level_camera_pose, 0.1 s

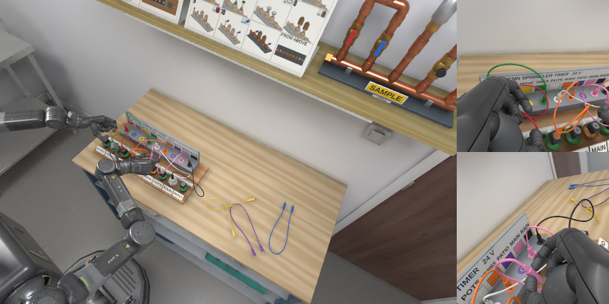R -235 1038 654, 26 55 80, 96 -5 -28, 1, tips 18 34 107, 19 56 108, 7 45 62, -10 43 56, -22 42 50. L -417 989 718, 61 72 -33, -47 -1 -88, 14, tips 17 -27 106, 18 -67 107, 7 -44 74, -10 -40 66, -21 -39 59. Base. Camera 2035, 9 83 56, 99 -10 0
R441760413526555580596495472001t500500500i500500500m500500500r500500500l500500500 L396747430561572467453499412014t500500500i500500500m500500500r500500500l500500500 B500500500

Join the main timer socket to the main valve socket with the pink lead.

R441766413525555580596495473000t501505497i501494496 L395748430561572466451500413014
